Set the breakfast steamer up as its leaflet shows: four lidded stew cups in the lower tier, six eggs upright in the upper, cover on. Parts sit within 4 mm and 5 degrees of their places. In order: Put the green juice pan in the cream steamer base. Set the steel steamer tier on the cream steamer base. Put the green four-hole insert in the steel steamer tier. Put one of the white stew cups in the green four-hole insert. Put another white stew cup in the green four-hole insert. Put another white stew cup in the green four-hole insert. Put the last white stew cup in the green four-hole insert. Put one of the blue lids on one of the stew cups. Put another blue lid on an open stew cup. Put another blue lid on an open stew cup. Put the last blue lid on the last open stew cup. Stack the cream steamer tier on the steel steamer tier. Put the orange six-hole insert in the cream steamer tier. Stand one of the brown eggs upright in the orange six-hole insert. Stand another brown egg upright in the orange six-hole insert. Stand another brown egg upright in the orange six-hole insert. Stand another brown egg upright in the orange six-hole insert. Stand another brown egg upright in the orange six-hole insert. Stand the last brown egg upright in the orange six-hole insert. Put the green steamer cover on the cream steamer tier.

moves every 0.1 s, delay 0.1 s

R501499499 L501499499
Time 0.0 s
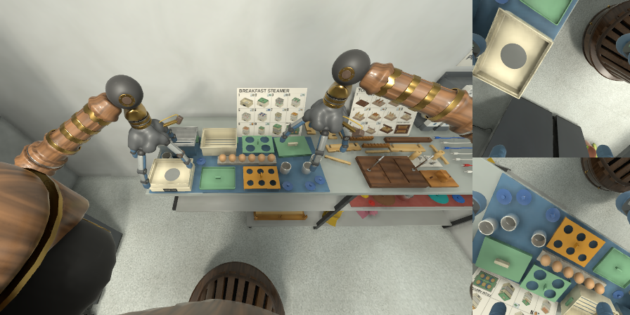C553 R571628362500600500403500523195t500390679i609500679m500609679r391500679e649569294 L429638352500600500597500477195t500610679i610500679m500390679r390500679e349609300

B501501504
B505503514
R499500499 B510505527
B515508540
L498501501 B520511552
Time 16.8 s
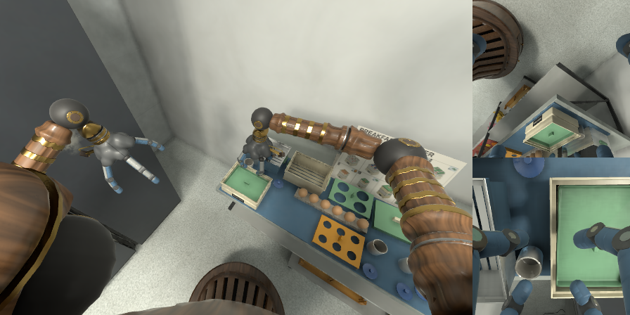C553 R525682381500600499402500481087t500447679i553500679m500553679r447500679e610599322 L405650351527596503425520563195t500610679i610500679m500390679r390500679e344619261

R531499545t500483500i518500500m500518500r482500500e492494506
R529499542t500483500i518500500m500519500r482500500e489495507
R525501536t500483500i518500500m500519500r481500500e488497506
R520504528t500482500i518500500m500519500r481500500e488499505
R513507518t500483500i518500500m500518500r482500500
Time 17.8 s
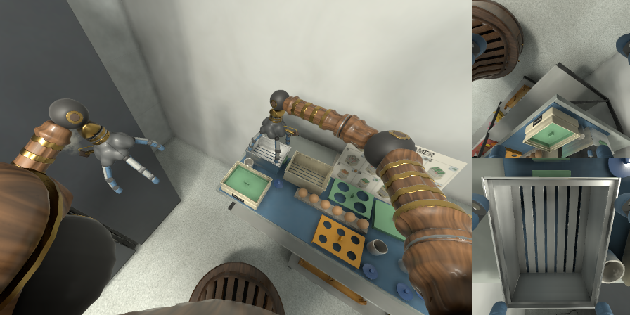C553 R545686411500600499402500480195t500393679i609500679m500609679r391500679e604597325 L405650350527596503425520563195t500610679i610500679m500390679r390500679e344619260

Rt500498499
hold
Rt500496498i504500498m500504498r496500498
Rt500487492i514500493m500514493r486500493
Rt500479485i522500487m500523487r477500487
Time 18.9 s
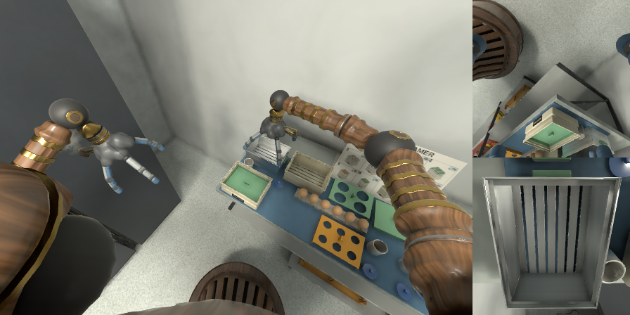C553 R545686411500600500402500480195t500364659i638500662m500638662r362500662e604597326 L405650350527596503425520563195t500610679i610500679m500390679r390500679e344619260

R500515498
R500518498
R501516499
R501512498
R501507498
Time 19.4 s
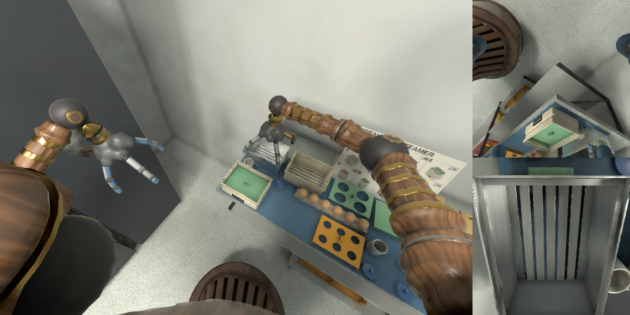C553 R545693411500600500402500480195t500363659i638500662m500638662r362500662e602601325 L405650350527596503425520563195t500610679i610500679m500390679r390500679e344619260

R501503498
R500501499
hold
hold
Rt500504503i497500501m500497501r503500501
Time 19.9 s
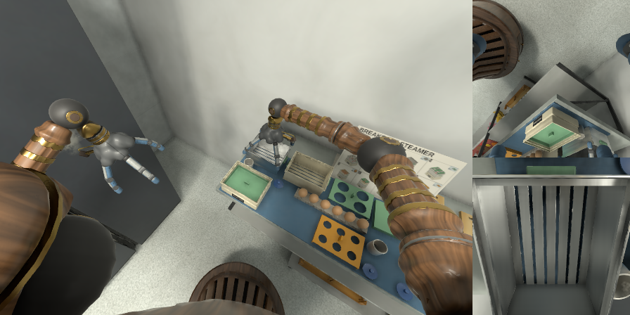C553 R545695411500600500402500480195t500363659i638500662m500638662r362500662e601602325 L405650350527596503425520563195t500610679i610500679m500390679r390500679e344619260

Rt500509509i491500505m500490505r510500505
Rt500512511i488500507m500487508r513500508
Rt500510508i488500507m500487508r513500508
Rt500504503i491500506m500494504r509500506
R501499498t500498498i497500501r502500501
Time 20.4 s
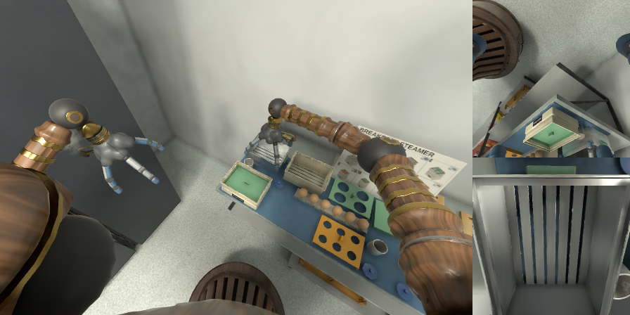C553 R545695411500600500402500480195t500375669i627500668m500626669r374500669e601602325 L405650350527596503425520563195t500610679i610500679m500390679r390500679e344619260

Rt500503501i491499504m500492504r508501504
Rt500509504i484499507m500484507r517501507
Rt500514506i479499508m499478508r523501509
Rm498481507
Ri482497506m496483506r519503507
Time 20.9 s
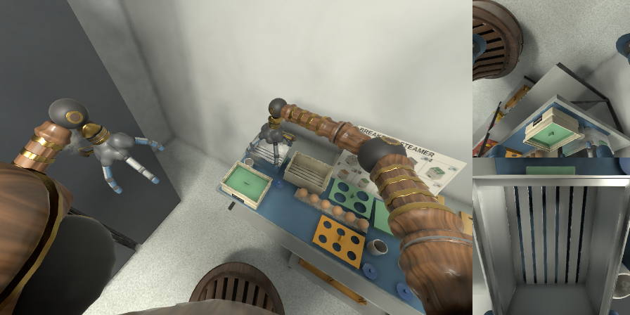C553 R545695411500600500402500480195t500378670i620503671m503620672r379497671e601602325 L405650351527596503425520563195t500610679i610500679m500390679r390500679e344619260

Ri484495506m495484506r519505507
Ri484494506r518505507
R501498499i484493506m494484506
R501490499e499493503
R500478498e503487503
R499463496t500512505i484492506m493485506r518507507e506482503
R496453492e509478502
R488453478500500501500i484490506m492485506
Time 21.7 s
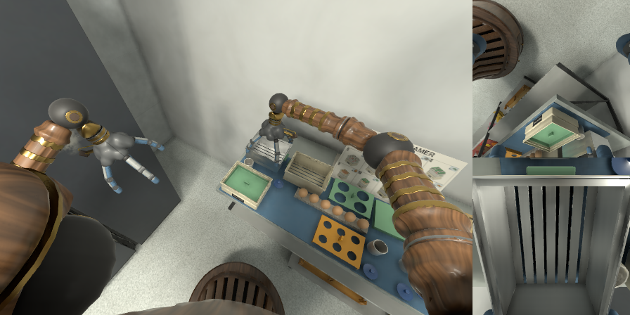C553 R545686410500600500402500480195t500377670i620503671m502620672r379497671e604597325 L405650350527596502425520563195t500610679i610500679m500390679r390500679e343619260

R478459464499500502500
R472469454e512493496
R469479449498499502500t500513505i485489506m491485506r518508507e509497496
R467487447498499502500e504503497
R468492448498500502500e501505498
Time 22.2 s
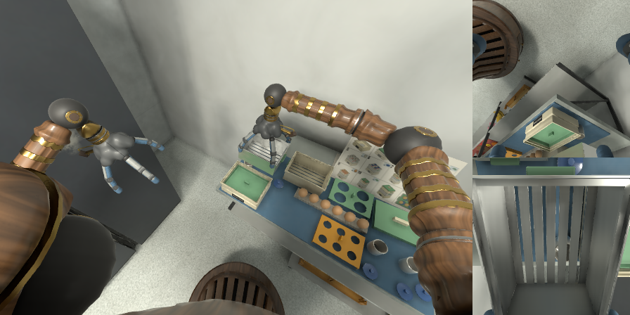C553 R532668391498600500402498480195t500377670i620502671m502620672r379497671e613590323 L404649350527596503425520563195t500610679i610500679m500390679r390500679e343619260

R470496452498500502500i484488505m490485505r518509506e500507498
R474498457498499502500e496508500
R478500464e495507501
R483503472e494508501
R489507481499500501500t501513505m488485505e495509500
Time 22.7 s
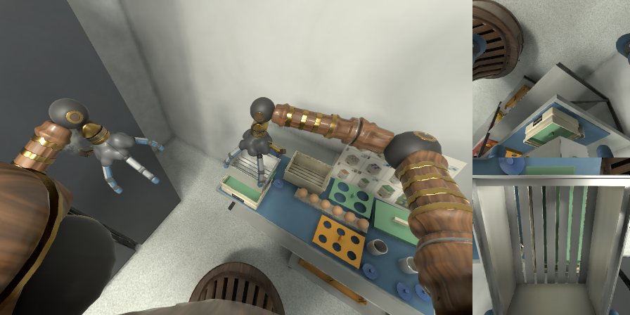C553 R516666366496600499402496480195t500377670i620502671m503620671r380498671e613594322 L405650351527596502425520563195t500610679i610500679m500390679r390500679e344619261

R494509489e496507500
R498506494499500501500e498504500
hold
hold
Rt501514505i485488505r518510506
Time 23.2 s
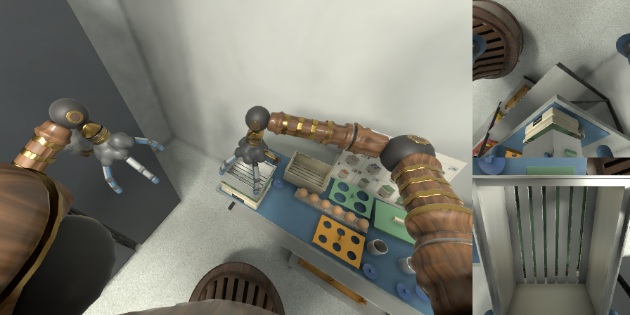C553 R513670362495600498402494480195t500377670i620502671m502620671r379498671e613596321 L405650351527596502425520563195t500610679i610500679m500390679r390500679e344619261

hold
R500502499
R500506499501501501500
R501508498
R502506498t501514506r517511507
R503503499
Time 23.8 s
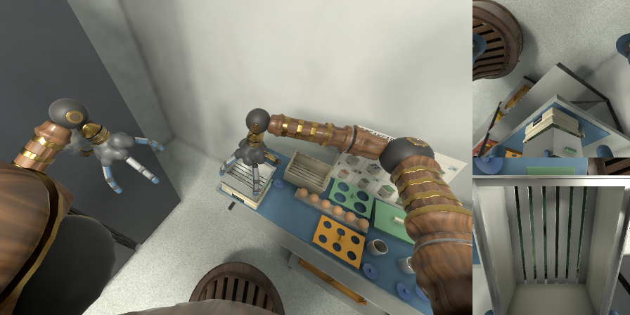C553 R513672362494600499402494481195t500378670i620502671m502620671r379498671e613598320 L405650351527596502425520563195t500610679i610500679m500390679r390500679e344619260

R505500500500500499500
R502501499501500498500
R499502498502500497500
R498503498501500496500t501514506m487484506r517511506
R498502498501500497500t501514506
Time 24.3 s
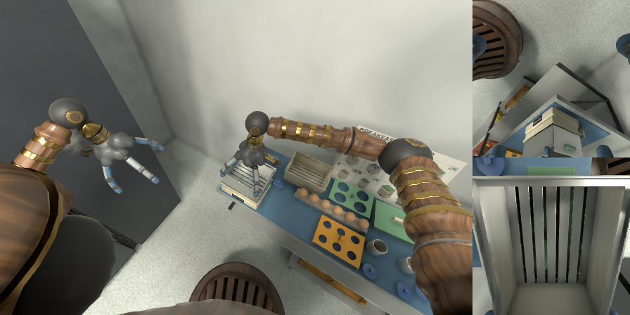C553 R514674362496600500402496480195t500378670i620502671m502621671r379499671e612598321 L405650351527596503425520563195t500610679i610500679m500390679r390500679e343619261

R498502498t501514506
R499501498t501514505
Rt501514505
Rt501515506
Rt501515506i484488506
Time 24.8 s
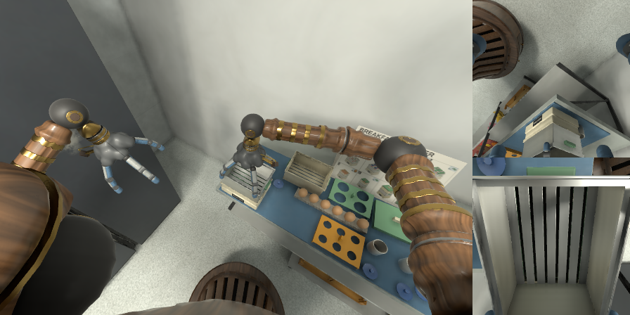C553 R513676362500600501402500480195t500378670i620502671m502621671r379499671e610598322 L405650351527596503425520563195t500610679i610500679m500390679r390500679e344619261

Rt501515506
R501500498t501511504i488496505m496488505r513508505
Rt500504502i496497502m497496502r504503502
Rt500499500i500499500m500501500r499500500
R501499499t500498499i501499499m499501499r498500499
Rt500498498i502499498m499502498r498501498
R501499499t500498498i502499498m499502498r498501498
Rt500494494i507498496m498507496r493501495
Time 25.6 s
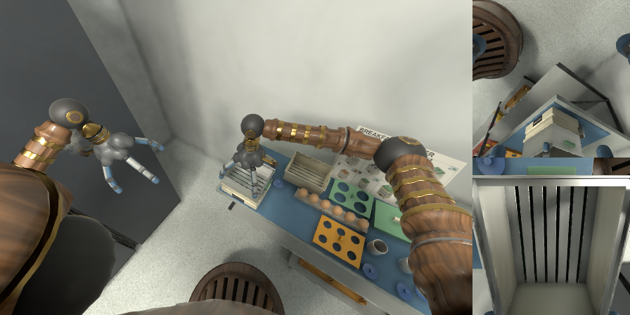C553 R513676362499600501402500480195t500375669i623503669m503623669r377498670e610598322 L405650351527596503425520563195t500610679i610500679m500390679r390500679e344619261

Rt500489491i514497493m497514493r487501493
Rt500492494m498511495r490501495
Ri506499497m499506497r494501497
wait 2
R501498499
R501495499
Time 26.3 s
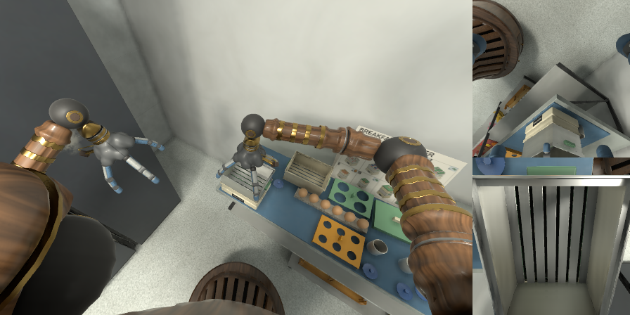C553 R513676362499600501402499480195t500365661i636500663m500636663r365500663e610599322 L405650351527596503425520563195t500610679i610500679m500390679r390500679e344619261

R500491498
R500488498
R501486499
R501490499
hold
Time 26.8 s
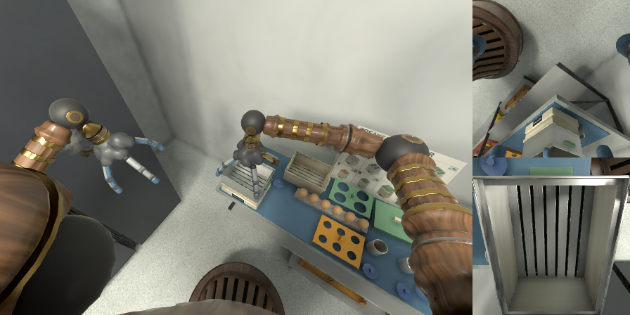C553 R513671362499600501402499480195t500365661i635500663m500636663r365500663e610597322 L405650351527596503425520563195t500610679i610500679m500390679r390500679e344619261

hold
hold
R507490498t500506505i494500503m500494502r506500502e504492500
R516481497t500512510i488500508m500489507r511500507e512488497
R530481496t500511509i487500508m500488507r512500507e523489490
R543487493t500510508i490500507m500489507r511500508e533492482
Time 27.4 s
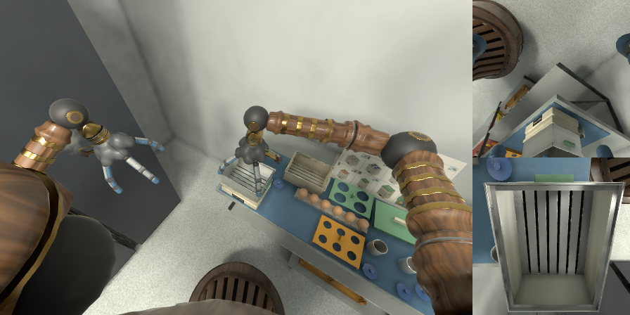C553 R518666361499600501402499480195t500374668i628500668m500628667r372500667e617592320 L405650351527596502425520563195t500610679i610500679m500390679r390500679e344619260

R553493492t500509506i489500506m500489507r513500508e539495475
R558497492t500509506i487500508m500488508r512500508e541497470
R560499492t500509505i488500506m500489507r512500506e541498466
R560499492t500508504i489500504m500488504r512500503e538496465
R560499492t500507502i489500502m500487502r512500501e535495464
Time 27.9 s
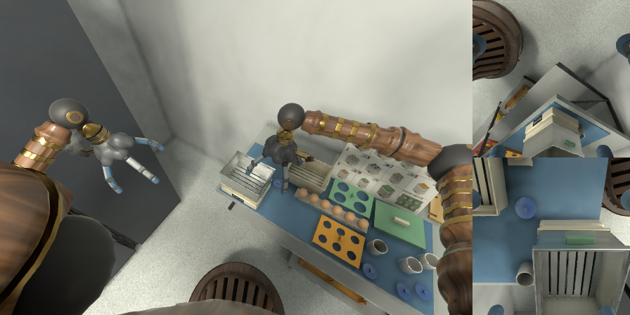C553 R544663358499600501402499480195t500387677i612500677m500613677r388500678e636591306 L405650351527596503425520563195t500610679i610500679m500390679r390500679e343619261

R560500492t500506500i488500500m500489500r512500500e532495463
R560500492499500499500t500506500i488500500m500489500r512500500e530495462
R560499492t500506500i489500500m500489500r512500500e528494461
R560500492t500509500i488500500m500488500r512500500e525494461
R560501492t500510500i488500500m500488500r512500500e522493462
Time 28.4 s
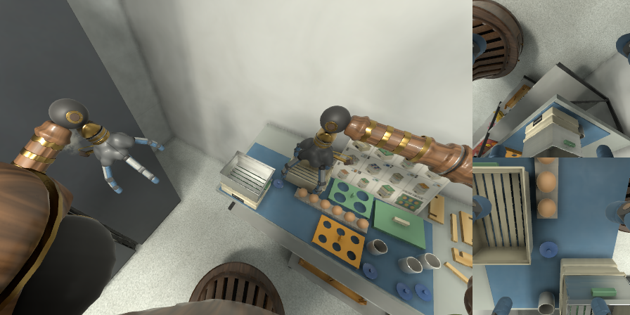C553 R576663354499600500402499480177t500398679i594500679m500594679r408500679e654588283 L404650351527596503425520563195t500610679i610500679m500390679r390500679e343619261

R560502491t500510500i488500500m500489500r512500500e520494461
R560503491t500509500i488500500m500488500r512500500e517496462
R559506492t500509500i488500500m500488500r512500500e514497465
R558509492t500510500i488500500m500488500r512500500e511498468
R557513492t500510500i488500500m500488500r512500500e508501472
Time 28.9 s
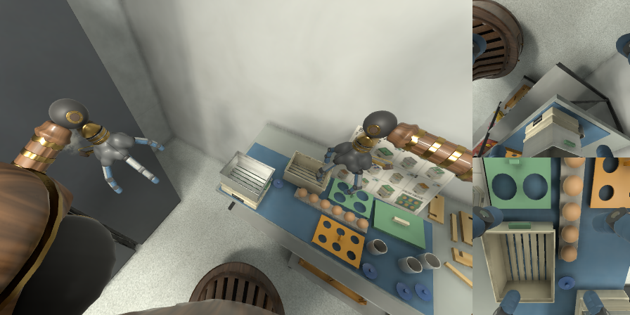C553 R609665350499600500402499480143t500413679i575500679m500576679r426500679e665585261 L404650351527596503425520563195t500610679i610500679m500390679r390500679e343619261

R555517493t500510500i488500500m500488500r512500500e506505474
R550524493t500510500i488500500m500488500r512500500e503509480
R542528494t500510500i488500500m500488500r512500500e501510486
R530530496t500511500i488500500m500488500r512500500
R519529497t500512500i488500500m500488500r512500500
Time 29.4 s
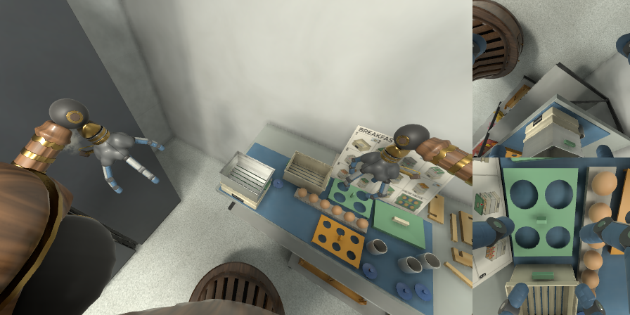C553 R637676346499600500402499480109t500430679i558500679m500558679r444500679e667589248 L404650351527596503425520563195t500610679i610500679m500390679r390500679e343619261

R509525498t500512500i488500500m500488500r512500500
R503518498t500512500i488500500m500488500r512500500
R500509499t500512500i488500500m500487500r512500500
Rt500513500i487500500m500487500r512500500
Rt500513500i494500500m500494500r506500500
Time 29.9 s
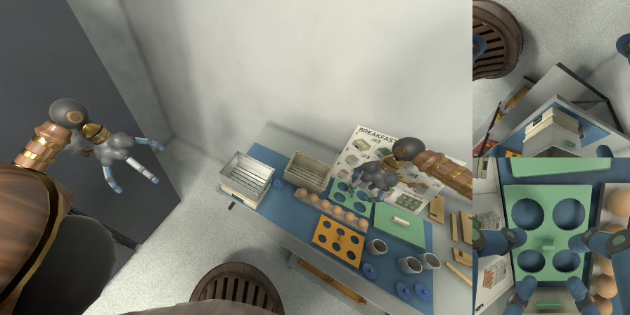C553 R643688345499600500402499480072t500449679i540500679m500540679r462500679e666595246 L404650351527596503425520563195t500610679i610500679m500390679r390500679e343619261

Rt500513500i494500500m500494500r505500500
Rt500513500 L500499499
Rt500503498i492500497m500492497r507500497
Rt500510494i481500491m500481491r518500491
R499499499t500502499i498500499m500498499r502500499
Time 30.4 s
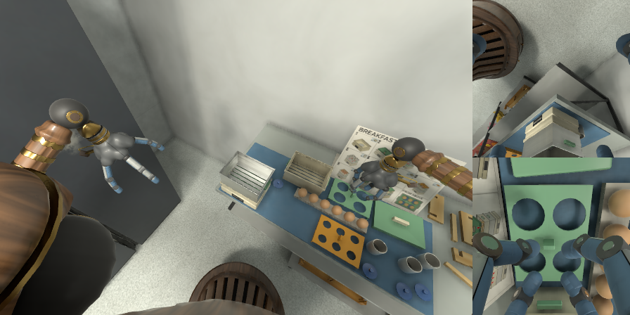C553 R643688345499600500402499480043t500467679i530500679m500530679r471500679e666595246 L404650351527596503425520563195t500610679i610500679m500390679r390500679e343619261

Rt500509498i492500497m500491497r508500497
Rt500514494i484500491m500484491r516500491
Rt500518491i477500486m500476486r523500486
Rt500493505i514500506m500514506r486500506
hold
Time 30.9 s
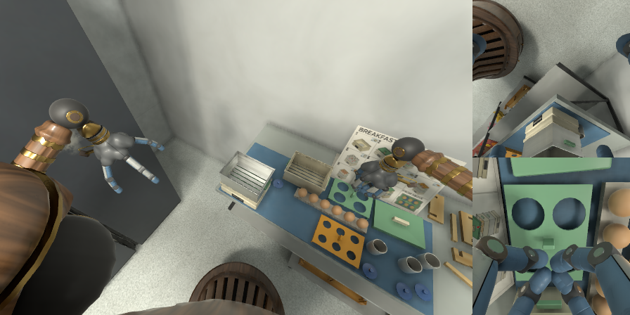C553 R643688345500600500402500480007t500484671i510499669m500510669r491498669e666595246 L404650351527596503425520563195t500610679i610500679m500390679r390500679e343619261

Rm500518508
hold
Rt500499500
hold
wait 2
R501512500
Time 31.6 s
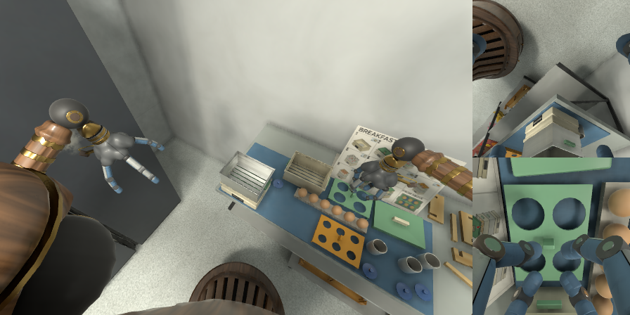C553 R643688345499600500402499480039t500471679i530500679m500529678r470500679e666595246 L404650351527596503425520563195t500610679i610500679m500390679r390500679e343619261

R502523501
R501528501e495513506
R500526500e496510505
R500519499e496510503
R500512498e497508502
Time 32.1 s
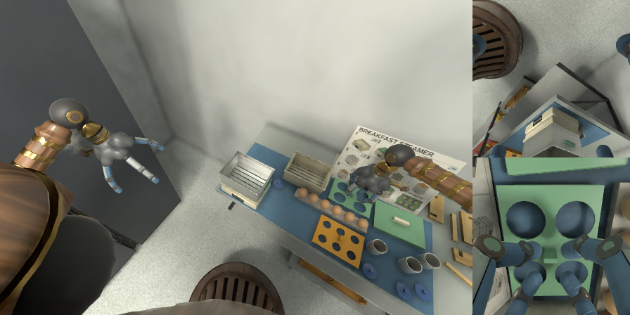C553 R643699346499600500402499480039t500471679i530500679m500529679r470500679e664600248 L404650351527596503425520563195t500610679i610500679m500390679r390500679e343619261

R500506499
R500502499
hold
hold
Rt500503500i498500500m500498500r502500500
Rt500508500i492500500m500492500r508500500
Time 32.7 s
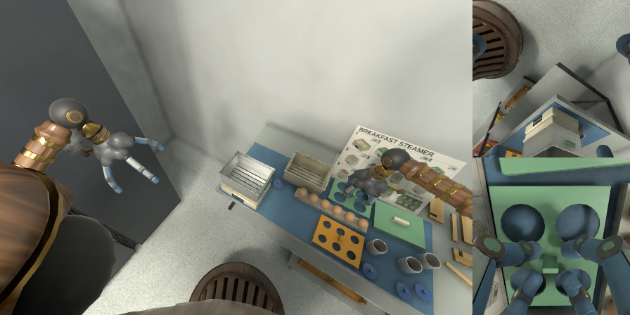C553 R643703346499600500402499480039t500471679i530500679m500529679r470500679e664602248 L404649351527596503425520563195t500610679i610500679m500390679r390500679e343619261

Rt500512500i488500500m500489500r511500500
Rt500512500i488500500m500488500r512500500
Rt500502499i497500499m500498499r502500499
Rt500505497i492500496m500492496r509500496
Rt500508495i487500492m500486492r514500492
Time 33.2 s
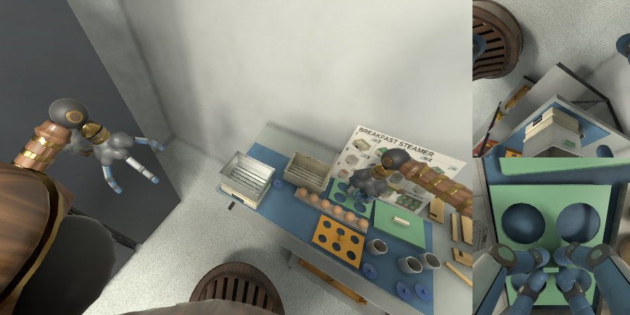C553 R643703346499600500402499480017t500482678i518500678m500519678r480500679e664602248 L404649351527596503425520563195t500610679i610500679m500390679r390500679e343619261

Rt500507497i491500495m500490495r510500495
Rt500507497i491500495m500490495r510500495
Rt500507496i490501494m500490494r511500493
Rm500489494r512500493
Ri489501494r512499493
Rt500507495m501489494r511497494
R500497499i490502494
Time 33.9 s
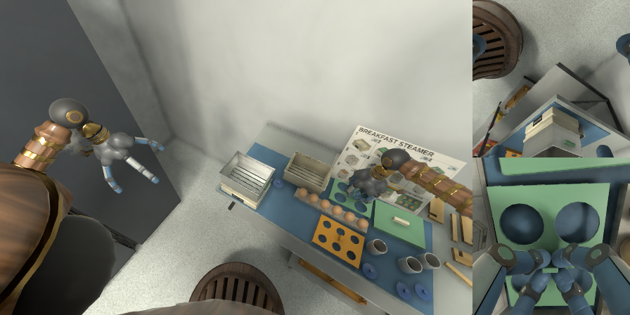C553 R643703346500600500402500480011t500485677i515499676m499515676r484502676e664602248 L404649351527596503425520563195t500610679i610500679m500390679r390500679e343619261

R500489499r511496494
R499478499t500508496m502490494
R497466500
R492457500
R482451501t500509495i490503494m502489494r512496494e505476507
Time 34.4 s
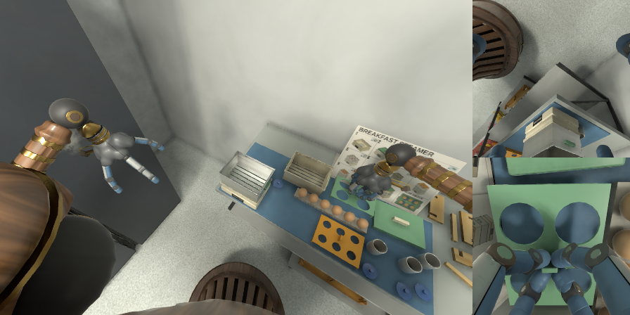C553 R642694346500600500402500480011t500485677i514499676m499515676r484501676e665598247 L404649351527596503425520563195t500610679i610500679m500390679r390500679e343619261

R471450502t500510494i488503493m503487493r514495492e504473512
R460454504t500511494i486504492m503486492r515495491
R452461505499500501500
R447468506
R444474506499501501500r515494491e492492533
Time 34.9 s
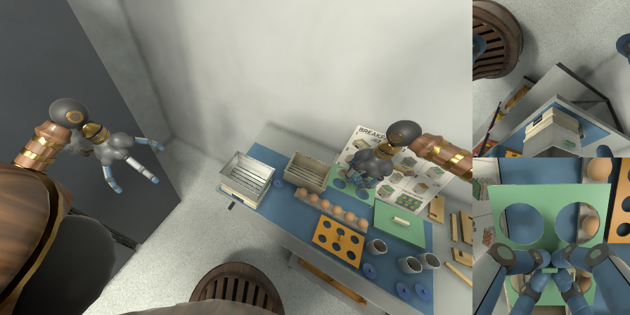C553 R625670348500600500402500480010t500485677i514499676m499515676r485501676e667586253 L404650351527596503425520563195t500610679i610500679m500390679r390500679e343619261

R441479506e489494537
R440482506499500501500e486496540
R440485506499500501500e483498542
R440488506e480500543
R439491506499500502500t500511493i487505492m504486492r514493491e477502543
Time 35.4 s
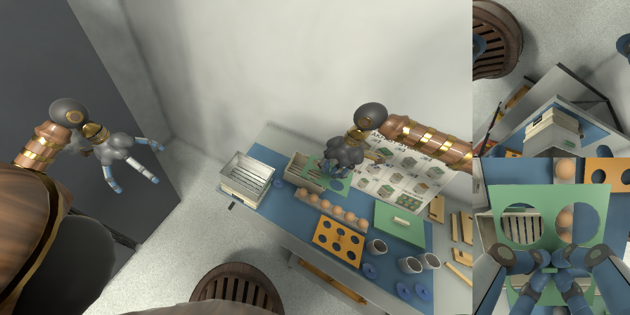C553 R593658352499600499402499481010t500485677i514499676m499515676r485501676e661583273 L404649351527596502425520563195t500610679i610500679m500390679r390500679e343619261

R439492505e473503544
R440494505e470502544
R439495506500500501500e467504543
R439496506r514492492e464504542
R440497506500501501500e461503541
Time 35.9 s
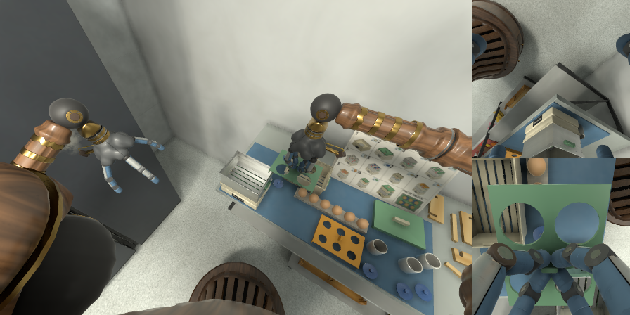C553 R560655356498600498402498482010t500485677i514499676m499515676r485501676e646584297 L404650351527596502425520563195t500610679i610500679m500390679r390500679e343619261

R440498505e460503538
R442498505e458504535
R447499504500500501500e460503530
R453500504i487506492m505486492r514491491e463503525
R462501503e469503519
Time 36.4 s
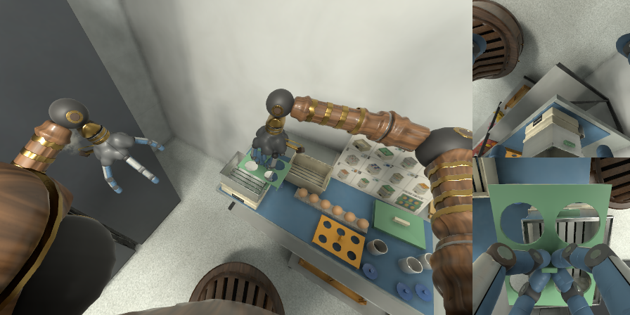C553 R528654360498600497402497483010t500485677i514499676m499515676r485500676e624585317 L404650351527596502425520563195t500610679i610500679m500390679r390500679e344619261

R470503502e475504514
R480507501e484506508
R488509500e490507504
R495506500e495503502
R499501499500500501500
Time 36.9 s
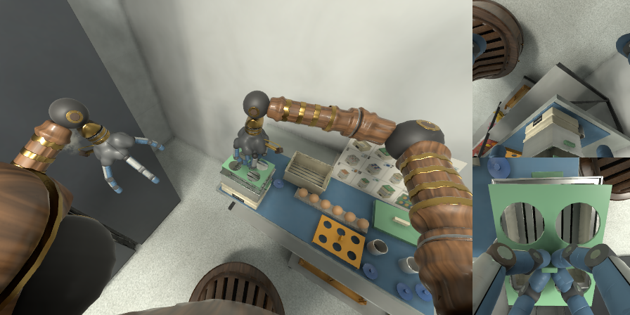C553 R512657362497600497402497483010t500485677i514499676m499515676r485500676e611587325 L405650351527596502425520563195t500610679i610500679m500390679r390500679e344619261

Rt500512493m506486492r514490492
hold
hold
hold
R502500498
hold
